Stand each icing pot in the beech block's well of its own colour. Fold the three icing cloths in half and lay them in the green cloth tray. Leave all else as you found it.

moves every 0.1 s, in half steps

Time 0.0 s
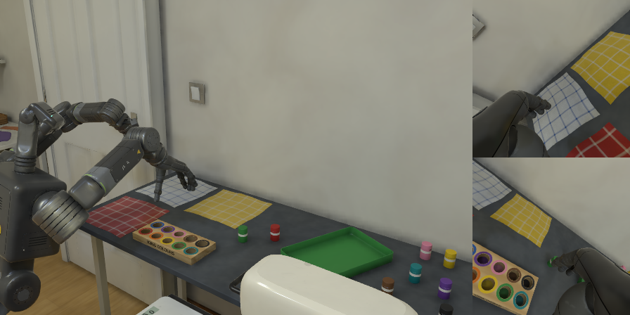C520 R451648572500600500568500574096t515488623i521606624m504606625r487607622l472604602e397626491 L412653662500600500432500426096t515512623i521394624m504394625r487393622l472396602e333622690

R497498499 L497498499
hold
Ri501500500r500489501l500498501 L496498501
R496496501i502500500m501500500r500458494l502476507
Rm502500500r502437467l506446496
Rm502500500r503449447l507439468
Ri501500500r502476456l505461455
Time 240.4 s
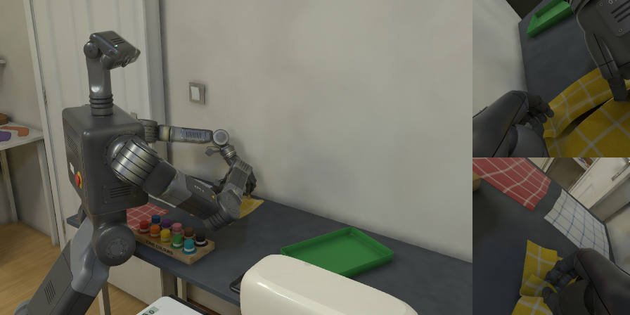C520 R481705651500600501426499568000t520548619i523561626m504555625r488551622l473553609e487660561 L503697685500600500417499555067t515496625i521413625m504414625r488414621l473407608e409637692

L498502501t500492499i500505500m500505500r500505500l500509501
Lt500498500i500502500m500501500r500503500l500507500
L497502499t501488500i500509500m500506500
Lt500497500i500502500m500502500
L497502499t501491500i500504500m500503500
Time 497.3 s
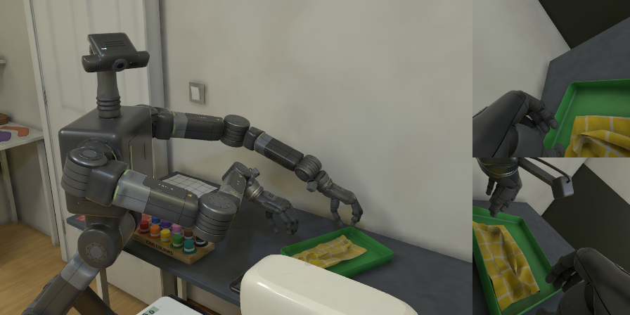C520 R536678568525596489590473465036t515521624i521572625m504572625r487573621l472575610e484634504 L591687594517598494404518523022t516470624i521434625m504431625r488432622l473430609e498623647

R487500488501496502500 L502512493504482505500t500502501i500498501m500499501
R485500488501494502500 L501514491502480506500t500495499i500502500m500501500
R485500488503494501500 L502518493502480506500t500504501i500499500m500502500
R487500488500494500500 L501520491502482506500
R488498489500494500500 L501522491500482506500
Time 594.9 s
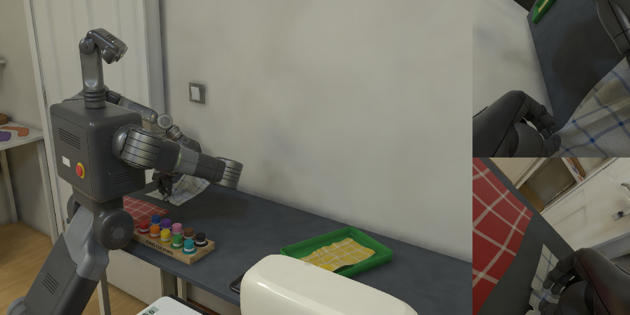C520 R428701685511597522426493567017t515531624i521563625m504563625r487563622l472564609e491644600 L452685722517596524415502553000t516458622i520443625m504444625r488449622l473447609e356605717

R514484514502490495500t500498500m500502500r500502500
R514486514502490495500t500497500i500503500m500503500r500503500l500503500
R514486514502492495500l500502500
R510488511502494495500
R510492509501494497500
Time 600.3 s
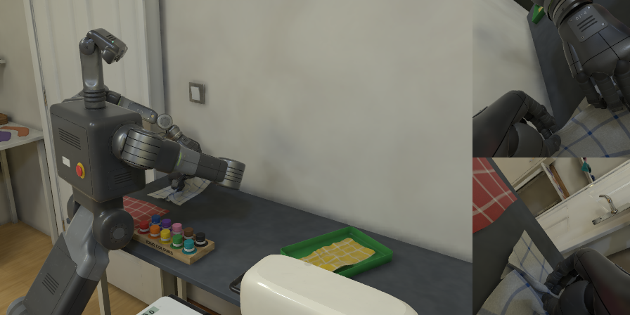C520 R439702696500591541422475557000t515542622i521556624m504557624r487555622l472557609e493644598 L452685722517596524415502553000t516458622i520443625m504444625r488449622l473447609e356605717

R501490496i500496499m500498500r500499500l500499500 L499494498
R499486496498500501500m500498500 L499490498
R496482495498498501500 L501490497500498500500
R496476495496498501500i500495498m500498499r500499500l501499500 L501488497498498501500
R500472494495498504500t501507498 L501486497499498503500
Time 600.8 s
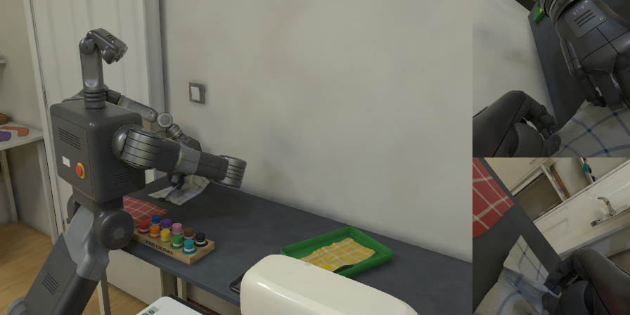C520 R438698696499592539421476557000t515542622i521556624m504556624r487554622l472556610e494642598 L452683722516596523415502552000t516458622i520443625m504444625r488449622l473447609e356605717

R500470494495498504500 L499484498
R497470492495498504500 L501486496499500503500
R495470491494498502500r500499499 L498486494
R497470492493498498500e507472508 L499484496498498501500
R497470492495500498500 L499484496
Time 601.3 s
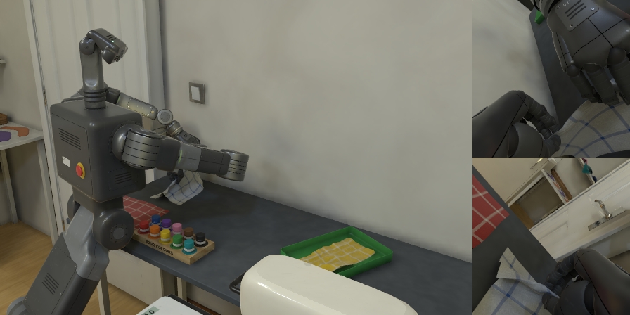C520 R438690694498594534421478557000t515542622i521556624m504557624r487553621l473555610e496637599 L452680722515596522414501551000t516458622i520443625m504444625r488449622l473447609e355603717

R495470493495500498500m500497500 L499484496498498501500
R495470491492500496500 L498486494498498501500
R497468492494500496500m500497499l500499500 L498484494497498499500
R497470491495498498500t501507498r500499500 L495484493496498499500
R497470491495498498500 L495484493
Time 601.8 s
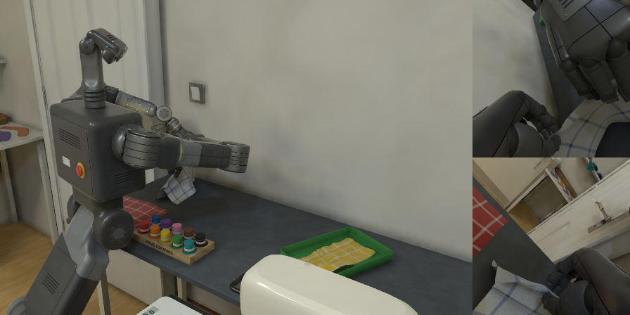C520 R437683692500596528420483557000t515542622i521556624m504556625r487553621l473554610e498631600 L451677721514597519413503549000t516458622i520443625m504444625r488449622l473447609e354601716

R495470491494500496500i499494498 L497484492498498501500
R495470491494500496500 L497484492498496501500
R497472491493498498500t501508497m500497499 L495482491498496501500
R497472491495498498500l500499500 L495482491497496499500
R496472489497500497500 L497480491497496499500
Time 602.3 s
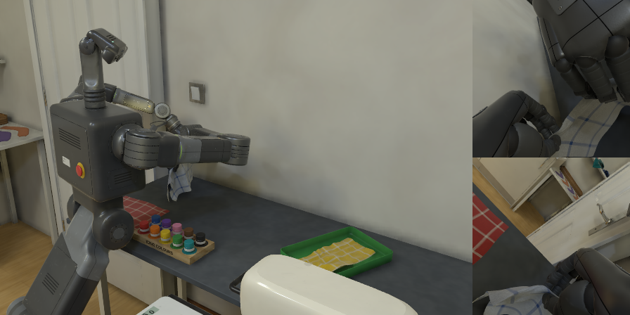C520 R436676690503597523419489557000t515542622i521556625m504556625r487553622l473554610e498625602 L450673720514597518412504547000t516458622i520443625m504444625r488449622l473447609e352599716

R495472487495500498500 L494480489
R495472487495498498500r500499500e502474506 L493480487498498501500
R495474487497498497500t502508497 L493482487497496499500
R495474485497498497500 L493482487497494499500
R494472483495498498500 L493478486497494499500
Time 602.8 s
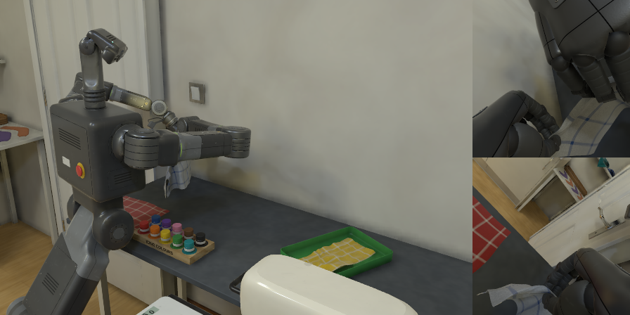C520 R435669687505598520418493556000t515542622i521556625m504556625r487553622l473553610e499619603 L448668717514598516410506543000t516458622i520443625m504444625r488449622l473447609e349597715

R494474483495498498500 L492478484497496499500
R494474483497496499500 L491480482497496499500
R494476483497496499500 L490480484498496501500
R496478482497498499500 L491480486498496501500e488484496
R495482485497498499500 L493484486497496499500
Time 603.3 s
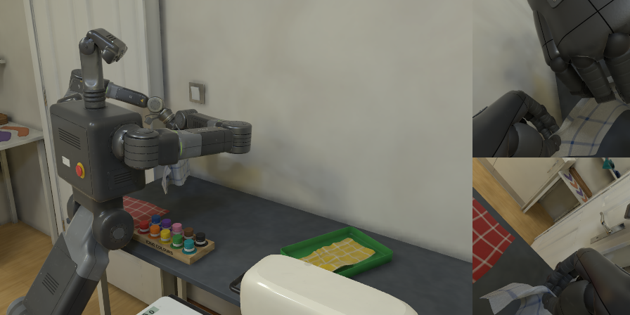C520 R434664683506598517416496554000t515542622i521556625m504556625r487553622l473553610e500615603 L446663713514598514408507539000t516458622i520443625m504444625r488449622l473447609e345594714

R495484487499498498500 L496486489497496499500
R497490491 L495492491
R497492492 L498492494
L499496496
hold
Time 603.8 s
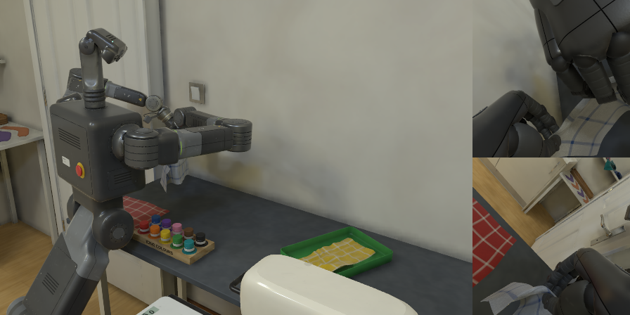C520 R433662682507598516416497554000t515542622i521556625m504556625r487553622l473553610e500613602 L445662712514598514408508538000t516458622i520443625m504444625r488449622l473447609e344592714

hold
hold
hold
hold
hold
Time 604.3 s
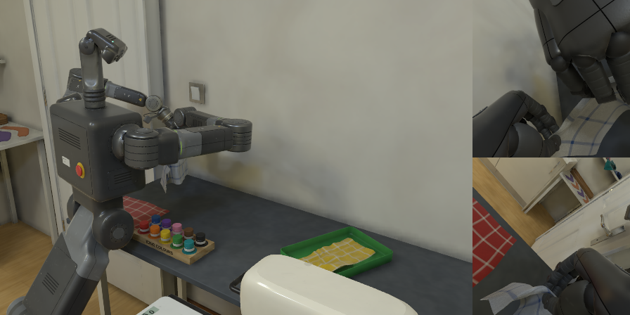C520 R433662682507598516416497554000t515542622i521556625m504556625r487553622l473553610e500613602 L445662712514598514408508538000t516458622i520443625m504444625r488449622l473447609e344592714

hold
hold
hold
hold
hold
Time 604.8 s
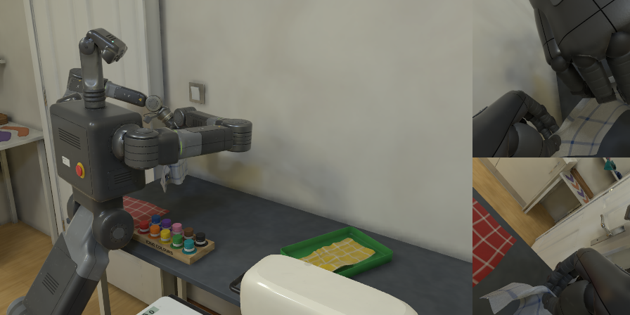C520 R433662682507598516416497554000t515542622i521556625m504556625r487553622l473553610e500613602 L445662712514598514408508538000t516458622i520443625m504444625r488449622l473447609e344592714

hold
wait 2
B500499497
B501497489
B502494477
R503498497500500500500 B502490465
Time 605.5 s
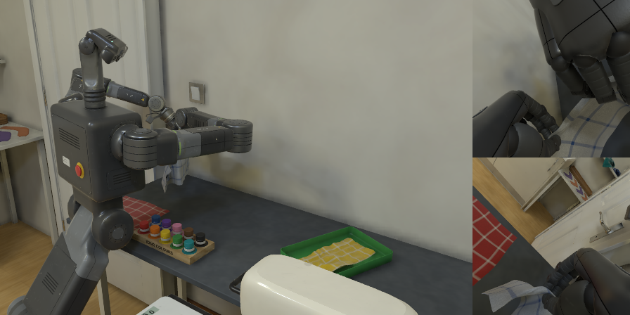C520 R436662680507598516418497557000t515542622i521556625m504556625r487553622l473553610e502613598 L450662710515598513409508541000t516458622i520443625m504444625r488449622l473447609e349592715

R505498496 B503487454
B504485445
L501496496 B504483438
B504481432
B504479427
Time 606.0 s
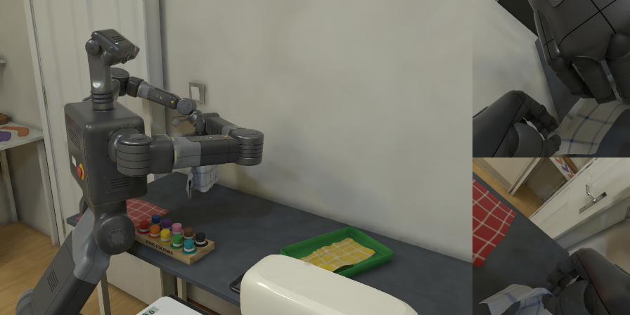C520 R462662664510598514431497573000t515542622i521556625m504556625r487553622l473553610e508613570 L481662690517598510420508559000t516458622i520443625m504444625r488449622l473447609e383592716

B504478423
B504478422
B504479422
B504480426
B504480429
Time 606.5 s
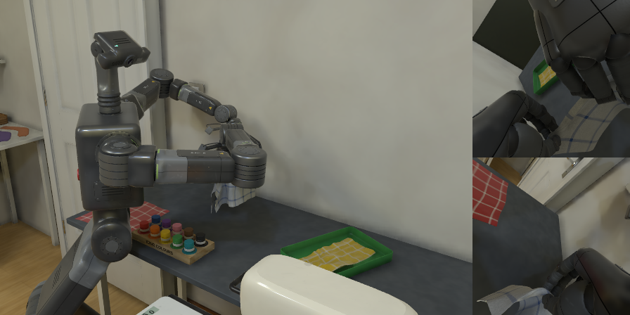C520 R487662636514598511453497588000t515542622i521556625m504556625r487553622l473553610e506613531 L512662656519598505438508578000t516458622i520443625m504444625r488449622l473447609e428592707

B504481434
B503484441
B503487451
B503489460
B502492471
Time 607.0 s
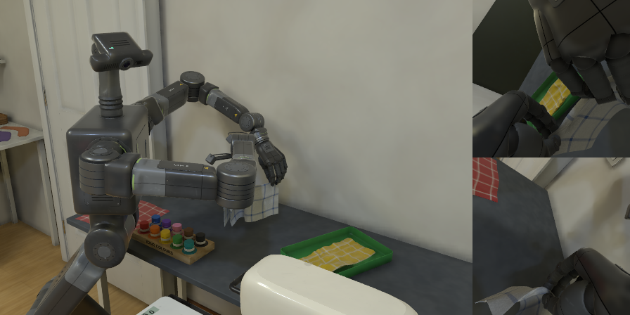C520 R502662607516598507475497597000t515542622i521556625m504556625r487553622l473553610e497613504 L532662621519598501458508591000t516458622i520443625m504444625r488449622l473447609e458592692

B501495482
hold
hold
B500500500
hold
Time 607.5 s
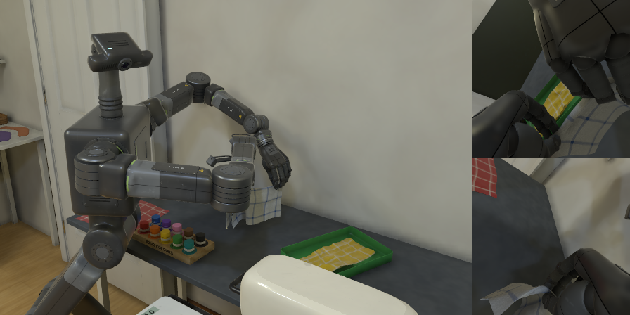C520 R504662604516598507478497598000t515542622i521556625m504556625r487553622l473553610e495613500 L533662616520598500461508592000t516458622i520443625m504444625r488449622l473447609e463592689

hold
hold
hold
hold
hold
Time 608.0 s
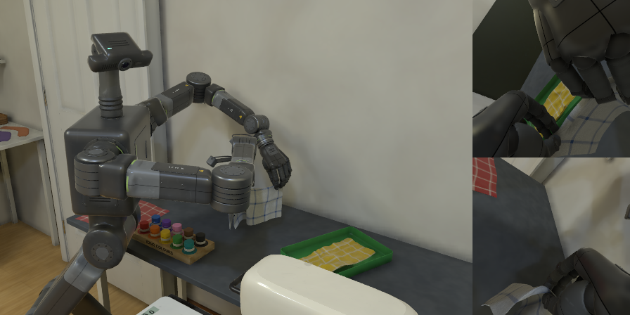C520 R504662603516598507478497598000t515542622i521556625m504556625r487553622l473553610e495613500 L534662616520598500462508592000t516458622i520443625m504444625r488449622l473447609e463592689

hold
hold
hold
hold
hold
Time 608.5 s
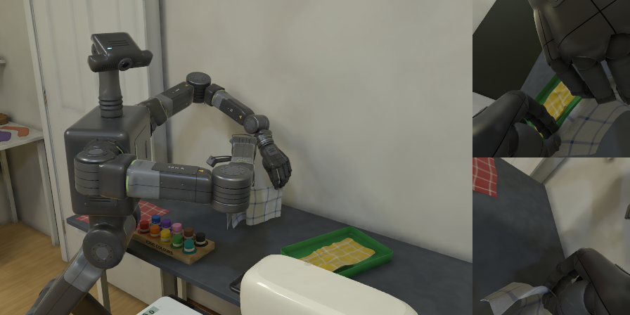C520 R504662603516598507478497598000t515542622i521556625m504556625r487553622l473553610e495613500 L534662616520598500461508592000t516458622i520443625m504444625r488449622l473447609e463592689

hold
hold
hold
hold
hold
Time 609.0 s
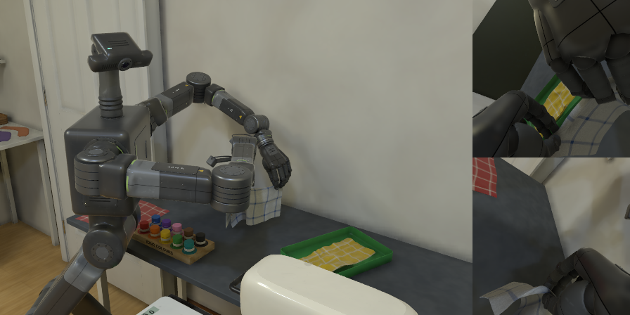C520 R504662603516598507478497598000t515542622i521556625m504556625r487553622l473553610e495613500 L534662616520598500462508592000t516458622i520443625m504444625r488449622l473447609e463592689

hold
hold
hold
R501500497 L501500497
R505502496 L505502496
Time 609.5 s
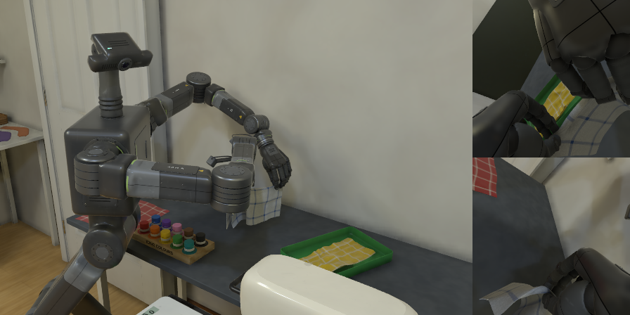C520 R504662603516598507478497598000t515542622i521556625m504556625r487553622l473553610e495613500 L534662616520598500461508592000t516458622i520443625m504444625r488449622l473447609e463593689

R511504494 L511504494
R516506492500498500500 L514506493499498498500
R521510488 L520508491
R523512488499498498500 L523512492499498498500
R527512486497498499500 L526512491499498498500
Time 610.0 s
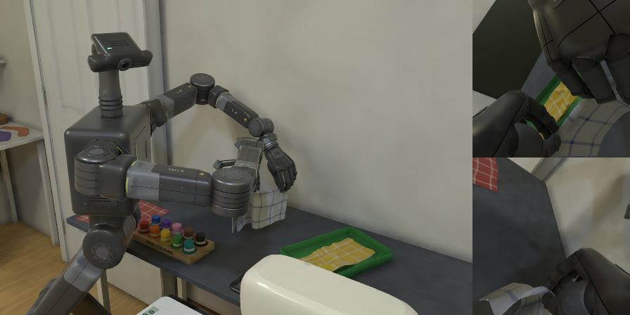C520 R509665601516598506477498597000t515542622i521556625m504556625r487552622l473553610e495616499 L539665614520598500461509592000t516458622i520443625m504444625r488449622l473447609e467594686

R529510486 L526512491499496498500
R529510486499498498500 L526512489
R528512484499498498500 L526512489499498496500
R528512482497498499500 L526510489497498497500
R528510482 L526510491497496497500
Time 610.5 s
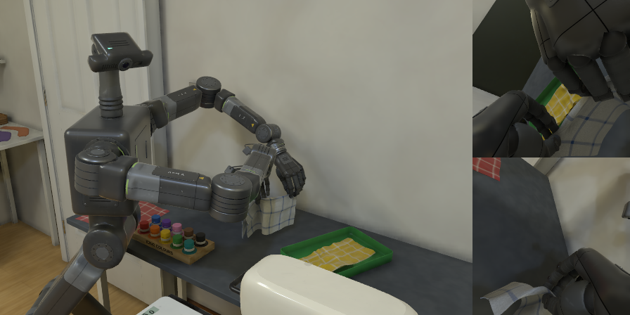C520 R517669597517598505475499597000t515542622i521556625m504556625r487553622l473553610e495618499 L547668612522598499458511590000t516458622i520443625m504444625r488449622l473447609e473596682

R528510484499498498500 L526510489
R528510482497498499500 L527510486499496496500
R528510482497498499500 L526510484
R526508484 L524510485497496497500
R526508483497498499500e502498506 L526508484
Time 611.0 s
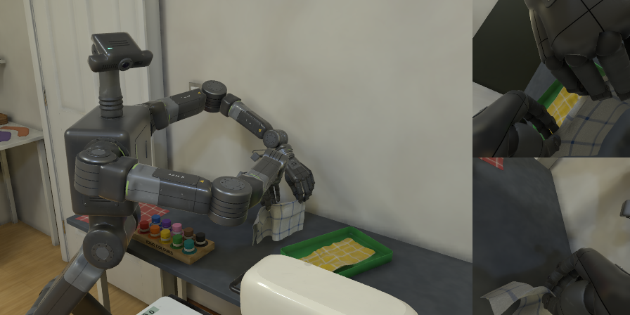C520 R526672593517598504473501596000t515542622i521556625m504556625r487553622l473553610e494621499 L554672609524597497456513589000t516458622i520443625m504444625r488449622l473447609e478599677

R526508483 L526508484497496497500
R526508483497498497500 L526508483496496495500
R526508483497498497500 L526506483496496495500
R526506483497498497500 L525506481497496497500
R525506481 L527506480497496497500
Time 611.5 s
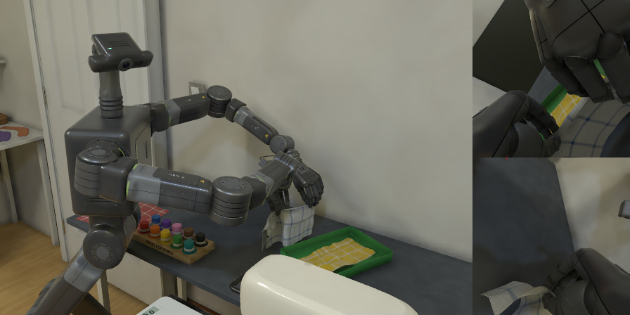C520 R533675589519598501471505596000t515542622i521556625m504556625r487553622l473553610e495621500 L562674604527596495453518587000t516458622i520443625m504444625r488449622l473447609e482603672

R525506481497500497500 L527508480497498497500
R524508479 L525508481496498495500
R524506479499500496500 L525506481
R524506479499500496500 L525506481499498496500
R526506478499500496500 L524506479498498494500
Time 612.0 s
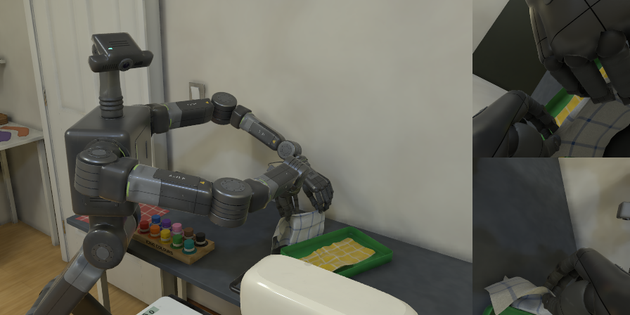C520 R541677584521598499471507596000t515542622i521556625m504556625r487553622l473553610e494622501 L570677599529595493452521585000t516458622i520443625m504444625r488449622l473447609e487608666

R524506479501500496500 L524506479498498494500
R524506479500500494500 L524506479499498496500
R524506479 L525506481499498496500
R522508479501500496500 L525508481500498494500
R522510479501498496500 L524508479500498494500
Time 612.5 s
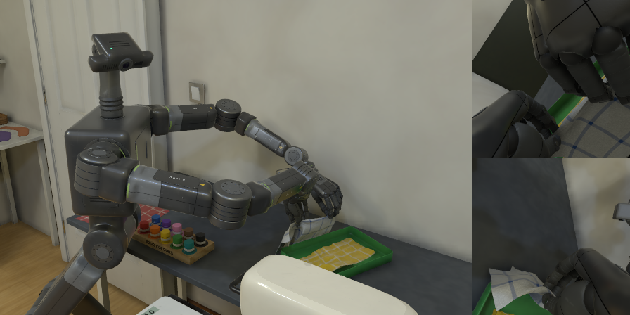C520 R548680579525597499471508595000t515542622i521556625m504556625r487553622l473553610e494624501 L577680594533594492452524584000t516458622i520443625m504444625r488449622l473447609e491613660

R524510477500498494500e501500502 L522510479500498494500
R522510479500500494500 L522510479499498492500
R521508480500500494500 L521512480501498491500
R517510481501500496500 L519510483502498493500
R514508485501500496500 L514508485502500495500
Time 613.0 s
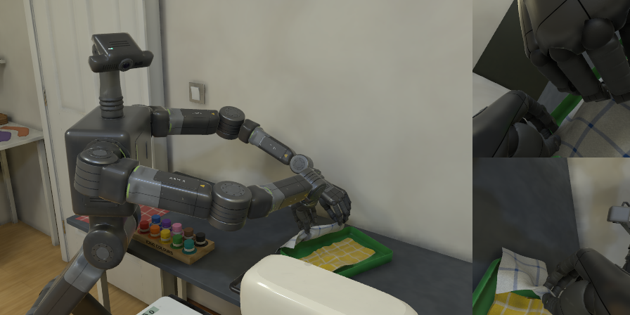C520 R555683574529596499471509595000t515542622i521556625m504556625r487553622l473553610e494625501 L584683589539592493452527583000t516458622i520443625m504444625r488449622l473447609e493618653

R511506488 L511506488502500495500
R506502492501500497500 L507502491501498496500
R502500493 L502500495
L499500498
hold
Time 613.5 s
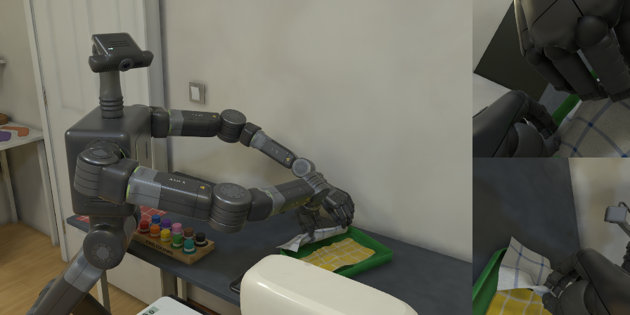C520 R557684572531595500471509595000t515542622i521556625m504556625r487553622l473553610e494626501 L586684587541591494452528583000t516458622i520443625m504444625r488449622l473447609e494619650

R497498499
Rr501498499
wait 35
R499498496 L499498498
R501500496 L502500495501500497500
R504504494501500497500 L504502492
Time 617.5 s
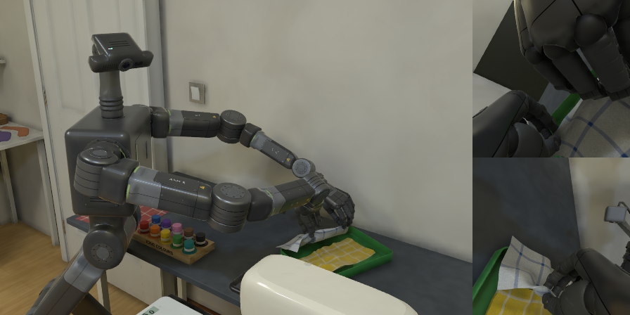C520 R558685572531595500471509595000t515542622i521556624m504556625r487553622l473553610e494626501 L587685587542591494452528583000t516458622i520443625m504444625r488449622l473447609e494620649

R507506491 L506504492501500497500
R509506488503500497500 L509508488501498497500
R511508488 L510510486502498495500
R512510485503500497500 L510510486502498495500
R512512487503500497500 L511512488502498495500
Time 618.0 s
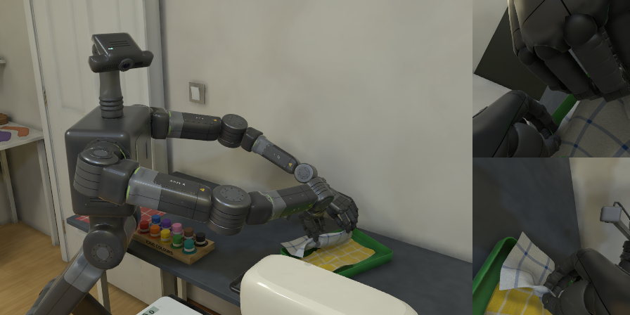C520 R561687569533594502471508595000t515542622i521556624m504556625r487553622l473553610e493628502 L590688585544590496452528583000t516458622i520443625m504444625r488449622l473447609e495623645

R512512487503500497500 L512510485502498495500
R511512488503500497500 L510510486502498495500
R510512486503500497500 L509512484502498495500
R509512484503500497500 L508514487504498494500
R509512484505500496500 L507512485504498492500
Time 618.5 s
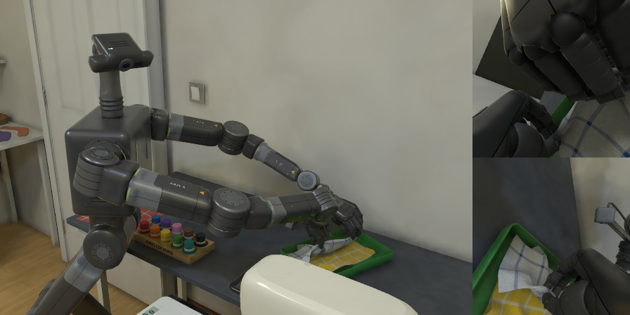C520 R565692566535594505471506596000t515542622i521556625m504556625r488553622l473553610e493631503 L593691581548588499452528583000t516458622i520443625m504444625r488449622l473447609e496627638

R509512484505500496500 L507514485504496492500
R509512484505502496500 L509514484502496495500
R508512487505502496500 L510512486504498494500
R507514485505500496500 L508514487504498494500
R507516485505500496500 L508514487504496492500
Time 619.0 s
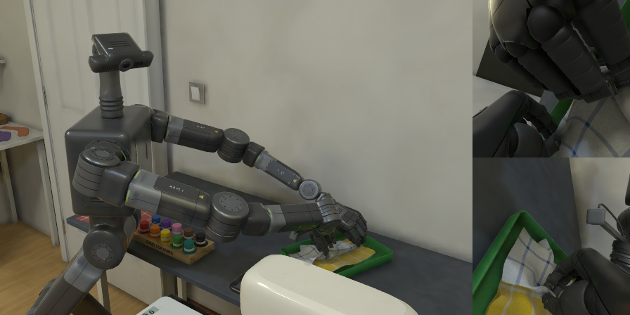C520 R568696562538592509472502596000t515542622i521556624m504556625r487553622l473553610e492634504 L597696577553585503451528583000t516458622i520443625m504444625r488449622l473447609e496631629

R506514487503500497500 L506512487502496493500
R504512488503500497500 L504512488502498493500
R503510490503500497500 L504510492502498495500
R502508493 L500510494503498497500m500504498
R501504496501500497500 L499504496501498497500
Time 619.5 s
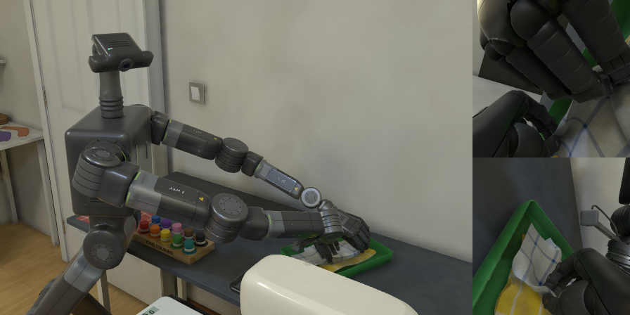C520 R571700559540591512472500596000t515542622i521556624m504556625r487553622l473553610e491636507 L599700574557582506451528582000t516458622i520443625m504444625r488449622l473447609e495637621

R499500496
L496498501
L496496499
hold
hold
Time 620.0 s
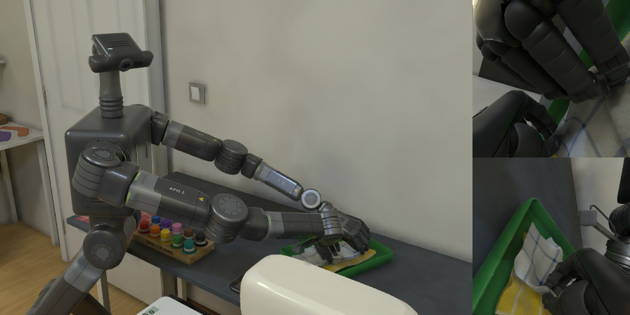C520 R571700559540591512472500596000t515542623i521555625m504556625r487553622l473553610e491636507 L599700574557582506450529582000t516458622i520443625m504444625r488449622l473447609e494638620

Rt502506498i500494499
Rt501504499i500496499m500498499
Rt501502499
Rt501502500r500497499l500499500
Rt501501500i500498500m500499500
Rt501501500i500499500
R496498499t501501500r500499500
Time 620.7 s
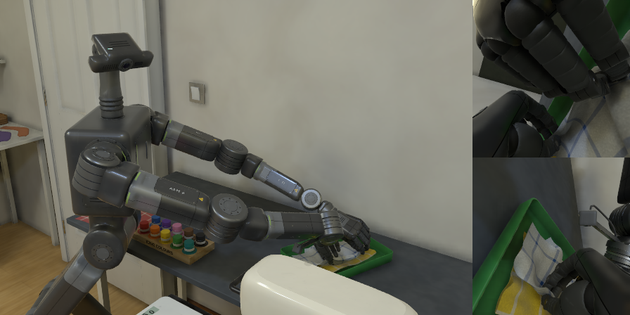C520 R571700559541591512472500596000t515540623i521555625m504555625r487551621l473552610e491636506 L599700574557582506450529582000t516458622i520443625m504444625r488449622l473447609e494637620

R493496498499498503500
R490494497498498505500
R490494497498498505500t500501500
R490494497498498507500r500499500
R490494497498498507500
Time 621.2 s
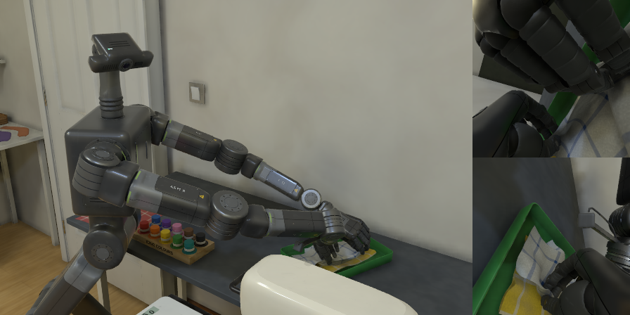C520 R569700558536593511470500595000t515539624i521555625m504555625r487550622l473552610e492635508 L599700574557582506450529582000t516458622i520443625m504444625r488449622l473447609e494637620

R489494498496496508500l500499500
R488494496496496508500
R488492496498498505500
R490494495498498505500
R489496493496498508500e504482541
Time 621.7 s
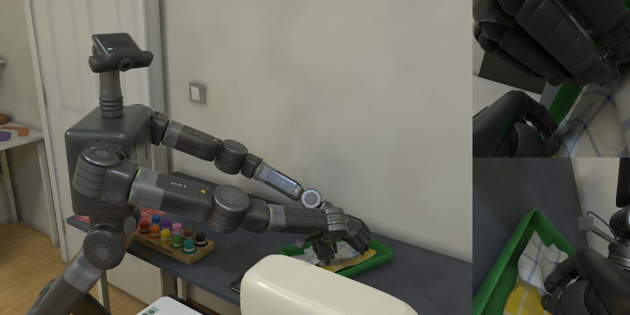C520 R568699557530595510467500594001t514539624i521555625m504555625r487550622l473551610e492633513 L599700574557582506450529582000t516458622i520443625m504444625r488449622l473447609e494637620

R486494496496498508500e502484537
R486494496496498506500e500490519
R489494498
R491496499
hold
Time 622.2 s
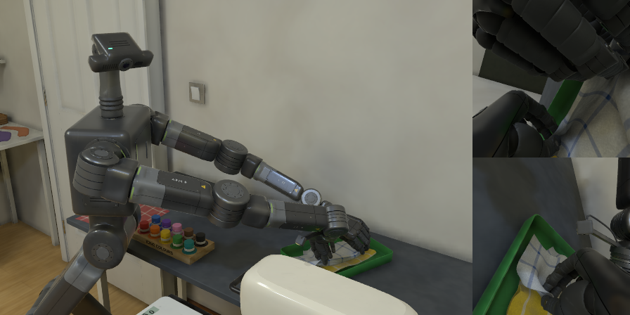C520 R566699557526596508466501594001t514539624i521555625m504555625r487550622l473551609e493631516 L599700574557582506450529582000t516458622i520443625m504444625r488449622l473447609e494638620

hold
hold
R496492501e502494529 L496492501
R497488503e502490531 L495488504498500501500
R494484506501500502500e501496497 L494480506499502503500
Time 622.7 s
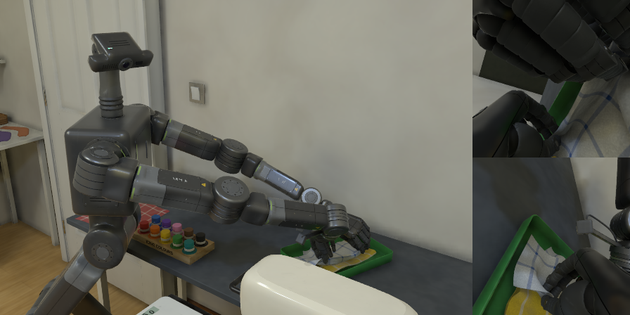C520 R566698557526596508466501594001t514539624i521555625m504555625r487550622l473551609e493629519 L599700574557582505450529582000t516458622i520443625m504444625r488449622l473447609e494637620

R491482505e501504461 L491476510498502505500
R487478507498500501500e501504455 L491472510496502508500
R486472509498500501500e501498466 L489466512497502510500
R486472514499500503500e502494480 L486464514497504510500
R486472514e503490484 L487464517497504510500
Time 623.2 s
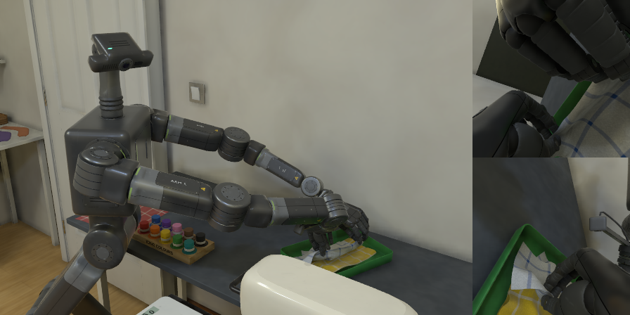C520 R564692560524597507466502594001t514539624i521555625m504555625r487550622l473551609e493629509 L597692578550586502451527583000t516458622i520443625m504444625r488449622l473447609e497629629

R486470515499500503500e500490487 L487466517497504510500
R488466513496502501500 L488466515498502507500
R484468516497500503500 L486470514499502509500
R484468514497500503500 L486466514499504509500
R484470514 L484468516499504509500
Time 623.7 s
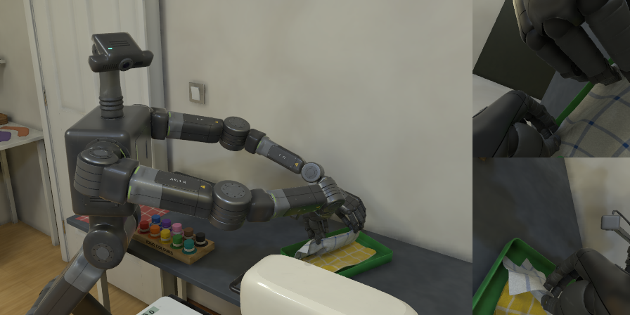C520 R561684564522597504466504594001t514539624i521555625m504555625r487550622l473551609e494626505 L594684582543590499451525584000t516458622i520443625m504444625r488449622l473447609e497622637

R484470514496500501500m500499500 L485468518499504509500
R483472517497500503500 L484470516499504509500
R483472517 L486470515501502508500
R482472515499500503500 L484472516501502508500
R482472515497500503500 L484470516499502509500
